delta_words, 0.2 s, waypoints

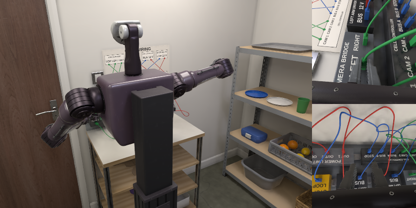R 2 585 1466, -50 64 58, -76 -1 -65, 31. L -404 587 1474, 34 0 94, 0 100 0, 10. Base. Camera 792, -1 36 93, 100 2 0

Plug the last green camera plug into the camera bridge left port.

R right 0 L right 1 near 1 tipaway 0 open 14 B500500500
